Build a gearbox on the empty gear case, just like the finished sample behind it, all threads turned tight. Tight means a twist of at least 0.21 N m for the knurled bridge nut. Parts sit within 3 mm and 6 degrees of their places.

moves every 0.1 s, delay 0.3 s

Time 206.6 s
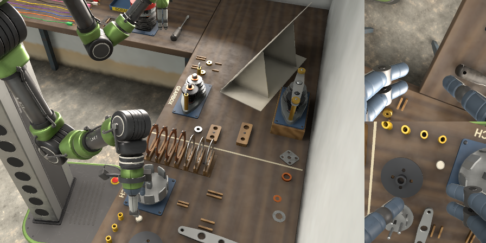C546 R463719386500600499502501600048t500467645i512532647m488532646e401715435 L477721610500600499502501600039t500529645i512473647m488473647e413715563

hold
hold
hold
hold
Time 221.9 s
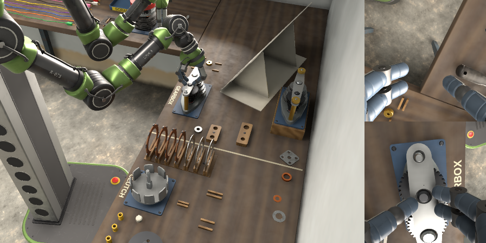C546 R504730522494600501407494535016t500483642i512516645m488517645e425700478 L477721609500600499502501600039t500529645i512473647m488473647e412715563

R499499499500499500500t500513495i500490496m500490496 L509503495500503500500
Rt500494501i500507500m500506500 L518506491500505500500
Rt500487503i500513501m500512501 L526508487500507500500
R499498499t500484504i500515502m500514502 L535512482499509500500
R499498499t500486503i500509501m500509501 L543515479499511499500
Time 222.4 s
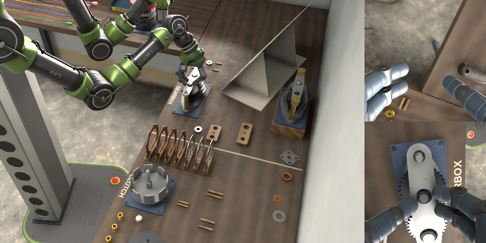C546 R504730522494600501407494535016t500483642i512516645m488517645e425700477 L478721609500600499504501600039t500529645i512473647m488473647e413715563

R499493499t500496500m500503500 L549518476499512499500
R499488499t500501500 L553520474499512499500
R499482499 L554521473499511500500
R498479496 L554522474499511500500
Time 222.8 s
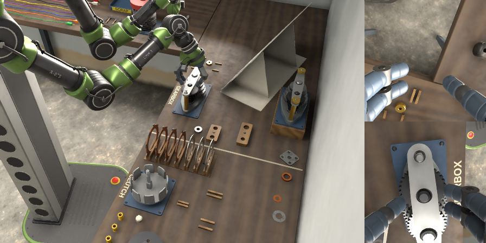C546 R504729522494600501406494535045t500467646i512529647m488530646e425700478 L493727602499600498516502599039t500529645i512473647m488473647e419713562

R497480486500502500500i500499500 L552522475499510499500
R496484474500504499500 L549522476499509499500
R495488460500507499500 L542520478499507499500
R494491450500509499500 L535518482499506499500
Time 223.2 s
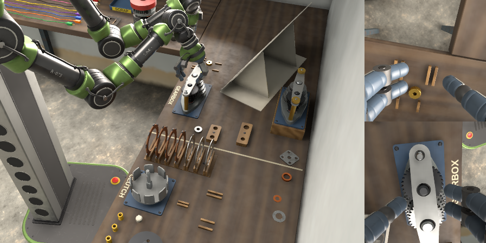C546 R504723520494600501407494535042t500470646i512529646m488529646e426699478 L512735593498600497529503596039t500529645i512473647m488473647e429710561

R493492442500511499500 L524515488500504499500
R493493438500512499500 L515512492500503499500
R492494436499513499500 L507507495
R492495435499513499500
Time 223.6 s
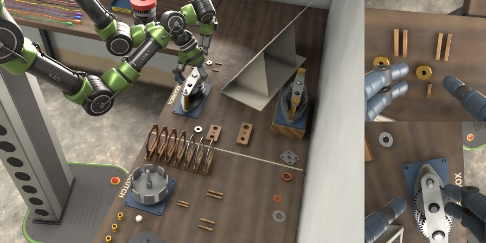C546 R502720508495600502409495542042t500470646i512529646m488529646e424702473 L524741587498600497536504593039t500529645i512473647m488473647e435707560

R492495435499514499500
R492496435499515499500
R492497434499515499500
R493498434498516499500 L499499500
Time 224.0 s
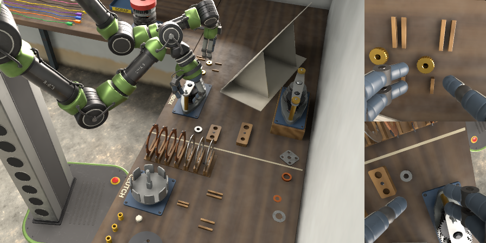C546 R499718484497600503418496557042t500470646i512529646m488529646e420707462 L527744586499600497537504593039t500529645i512473647m488473647e437706560

R493498435498516499500
R492499435498516500500
R492499437499516499500
R493501440499516499500
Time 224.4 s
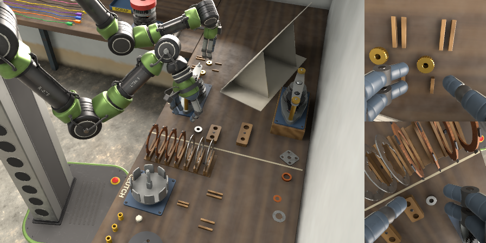C546 R497717465499600502428498569042t500470646i512529646m488529646e417709456 L527744586499600497537504593039t500529645i512473647m488473647e437706560

R494502447499514499500
R495503456499512500500
R496504468499509500500
R496505479499506500500
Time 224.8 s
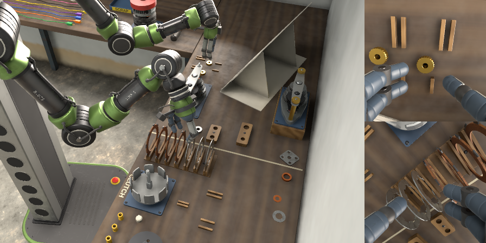C546 R495718444500600501442499582042t500470646i512529646m488529646e415711449 L527744586499600497537504593039t500529645i512473647m488473647e437706560

R497504488
R498502495
hold
hold
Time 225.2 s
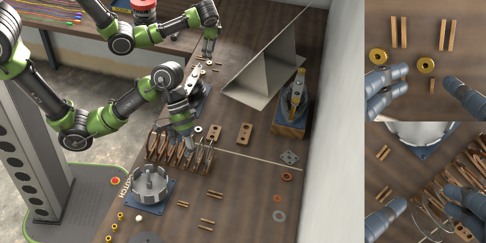C546 R494719433500600501451499587042t500470646i512529646m488529646e414712446 L527744586499600497537504593039t500529645i512473647m488473647e437706560

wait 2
L499505500
L499511500
L499521499
L499527499
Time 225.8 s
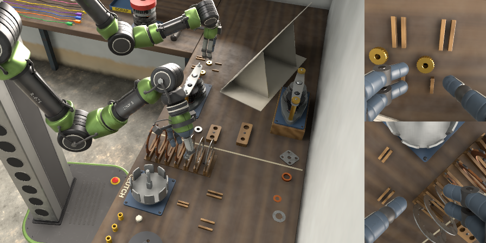C546 R494720432500600500451500587042t500470646i512529646m488529646e413712445 L527744586499600497537504593039t500529645i512473647m488473647e437706560

L499527499
L499521500
L499512500
hold
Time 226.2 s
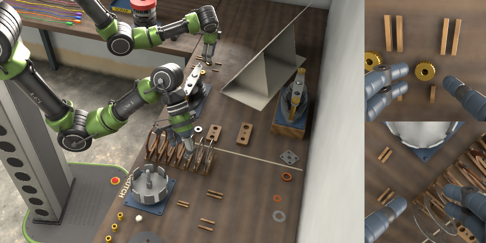C546 R494719432500600500451500587042t500470646i512529646m488529646e413712445 L527751586498600497537504593039t500529645i512473647m488473647e436707560

L499501500
hold
hold
Lt500496500i500505500m500505500
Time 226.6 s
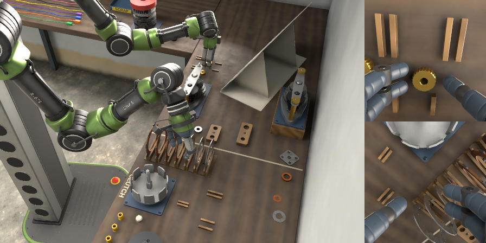C546 R494719432500600500451500587042t500470646i512529646m488529646e413712445 L527755586499600497537504593039t500529645i512473647m488473647e435707560

hold
Lt500496500i500505500m500505500
Lt500496500i500505500m500505500
Lt500496500i500505500m500505500
Lt500496500i500505500m500505500
Lt500496500i500505500m500505500
